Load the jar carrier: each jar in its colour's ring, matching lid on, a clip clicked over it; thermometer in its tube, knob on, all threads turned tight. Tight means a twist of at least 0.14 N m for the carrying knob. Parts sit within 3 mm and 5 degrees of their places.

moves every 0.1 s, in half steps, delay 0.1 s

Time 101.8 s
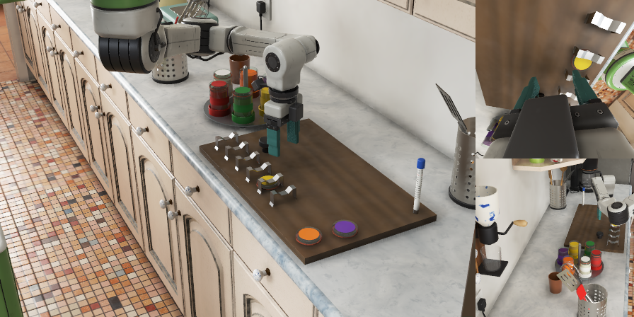C529 R523705639500600501438501421069e472655706

R542512400498490499500e597516438
R544512401500492500500e593514432
R544510401500492500500e588512425
R542510400498490499500e581510421
R544512401498490499500
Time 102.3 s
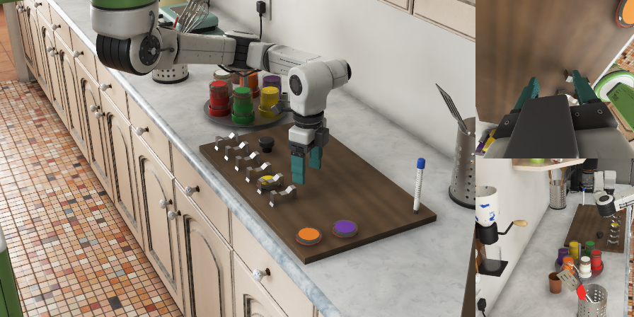C529 R535709612500600501445500416069e498659688

R544512401500492500500
R544512401500492500500
R542514400498492499500
R539516410499494497500e544500419
R533516427501494498500e533496432
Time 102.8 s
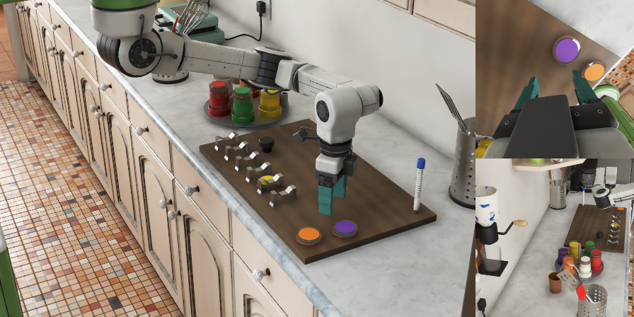C529 R546712585499600500452500412069e515661664

R525514450e521498452
R512512470498498499500
R505508489
R502502496
hold
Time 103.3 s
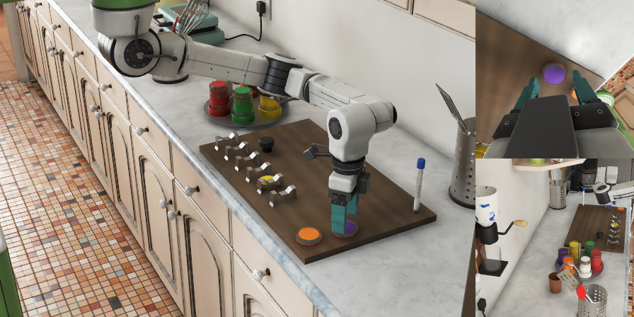C529 R550716576500600500455500411069e521661653

hold
hold
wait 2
R499514502
R500526504
R501524503
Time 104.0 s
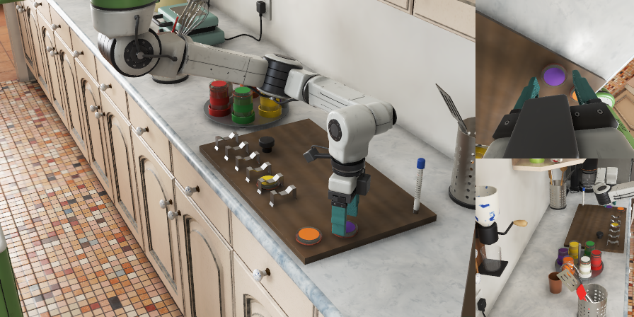C529 R550718576500600500454500411069e520662653

R500514500
hold
R500502500
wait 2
R500498500500500500460
R500498500500500500460
R500498500500500500460
hold
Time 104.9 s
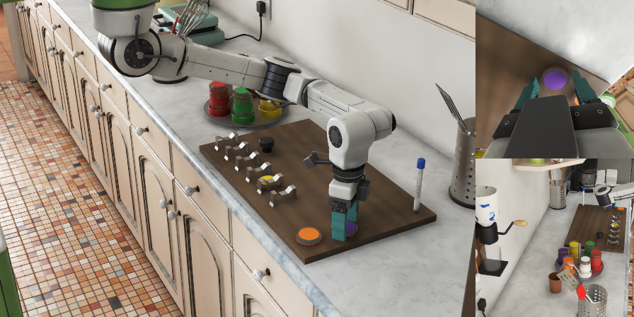C529 R551720576500600500455500411069e519664653

hold
R498500499500500500460
R498500499500500500490
R500500500500500500490
R498498504500500500490
